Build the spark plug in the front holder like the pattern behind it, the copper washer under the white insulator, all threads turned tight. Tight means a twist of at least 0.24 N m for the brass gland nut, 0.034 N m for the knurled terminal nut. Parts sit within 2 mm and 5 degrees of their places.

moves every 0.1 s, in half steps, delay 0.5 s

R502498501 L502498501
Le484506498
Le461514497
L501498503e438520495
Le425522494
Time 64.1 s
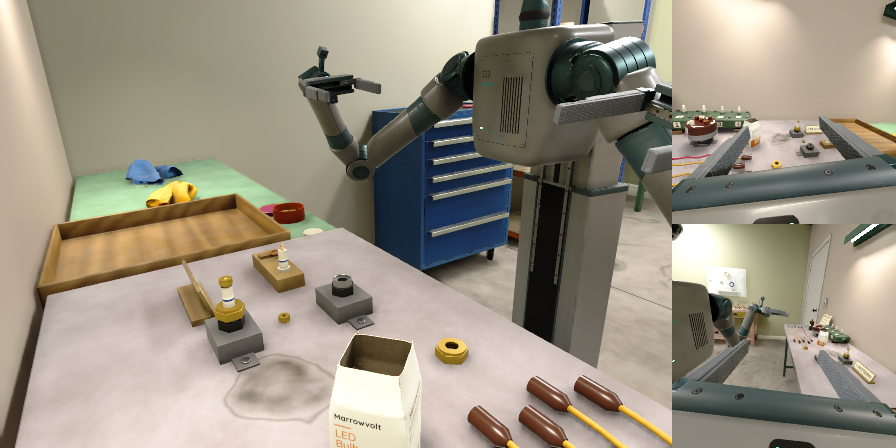C519 R510508523541511409409507460128e517570620 L571517373402508479478475594128e665588412

Le420520492
Le415518493
L497500501499500497460e419512488
L475502499491502488460e442490466
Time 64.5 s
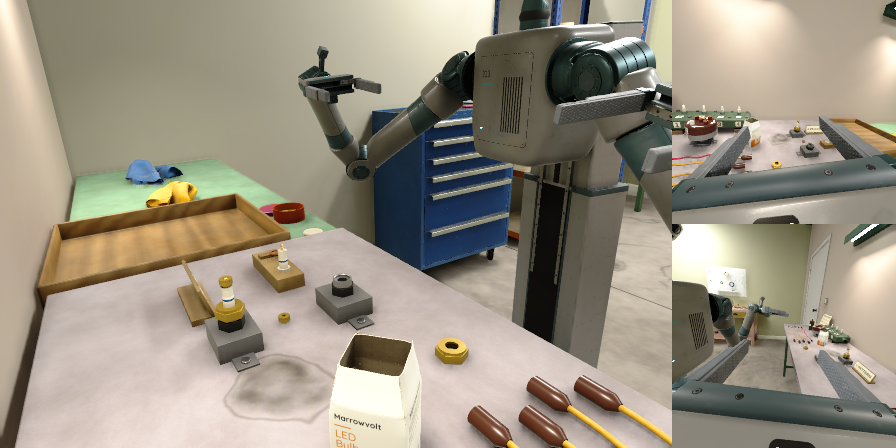C519 R510508523541511409409507460128e517570620 L571517373403508479478475594128e663589412

L445506499482504474460e471464439
L409510503473508458460e493428402
L384516509465510445460e501394373
L369520521461514437473e497366356
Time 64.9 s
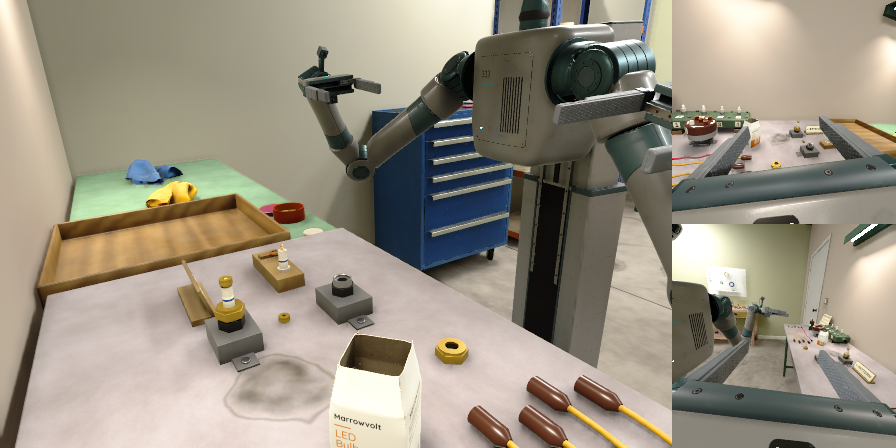C519 R509508523541511409409508460128e517570620 L571517373403507479478475594128e651592411

L365526532459518436500
L375526540462520440500
L389528543467522445500
L403526544471520451500
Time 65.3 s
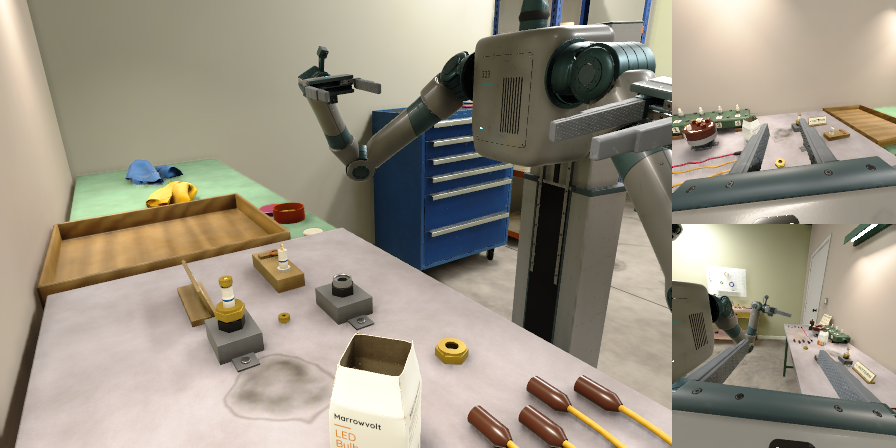C519 R510508523541511409409508460128e517570620 L562518373404519480478487597045e644589404

L419524541476520460500
L431522539481518465500
L438520537484518469500
L440520538486520469500
